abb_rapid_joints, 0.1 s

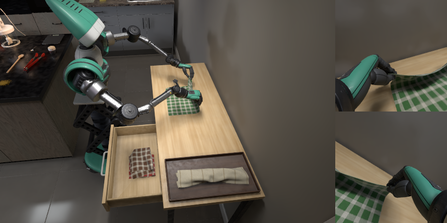R joints 57 35 -62 81 17 -45 58, 683 -152 954, 38 9 -92, 92 -1 38, 0, tips 13 42 124, 20 51 126, 2 47 125, -13 47 121, -28 49 109. L joints 91 35 -119 69 110 5 25, 690 122 951, 28 -56 -78, -94 2 -35, 0, tips 15 -43 124, 25 -50 126, 5 -50 127, -12 -46 122, -28 -49 109. Torso joints 316. Base. Camera 354 -1139 1863, 9 71 -70, 99 -12 0
T_ROB_R: MoveAbsJ [57.3,35.2,-61.5,81.4,17.4,-44.9,58.2], vmax, fine, tool0;
T_ROB_R: g_MoveTo 0.0;
T_ROB_R: Set_thumb [13.4,41.7,124.2];
T_ROB_R: Set_index [20.1,50.8,125.7];
T_ROB_R: Set_middle [2.4,46.7,125.1];
T_ROB_R: Set_ring [-12.6,46.8,121.4];
T_ROB_R: Set_little [-27.9,49.1,109.4];
T_ROB_L: MoveAbsJ [91.2,35.5,-119.4,68.8,109.9,4.6,25.2], vmax, fine, tool0;
T_ROB_L: g_MoveTo 0.0;
T_ROB_L: Set_thumb [14.8,-43.2,124.3];
T_ROB_L: Set_index [24.7,-49.6,125.5];
T_ROB_L: Set_middle [4.6,-49.6,126.5];
T_ROB_L: Set_ring [-12.5,-46.4,121.9];
T_ROB_L: Set_little [-27.9,-49.2,109.3];
Set_torso [316.5];
Set_base [0.0,0.0,0.0];

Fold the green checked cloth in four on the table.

T_ROB_R: MoveAbsJ [53.3,37.0,-60.6,85.3,10.6,-43.9,62.7], vmax, fine, tool0;
T_ROB_R: Set_thumb [17.7,67.7,111.8];
T_ROB_R: Set_index [19.4,33.4,117.9];
T_ROB_R: Set_middle [4.6,39.9,121.1];
T_ROB_R: Set_ring [-12.6,47.6,121.4];
T_ROB_R: Set_little [-27.6,49.4,109.4];
T_ROB_L: MoveAbsJ [95.5,33.9,-129.3,71.8,119.7,12.5,20.4], vmax, fine, tool0;
T_ROB_L: Set_thumb [17.7,-68.3,112.1];
T_ROB_L: Set_index [19.6,-35.7,119.6];
T_ROB_L: Set_middle [4.7,-40.4,121.3];
T_ROB_L: Set_ring [-12.5,-46.4,122.0];
Set_base [-0.2,0.1,0.0];
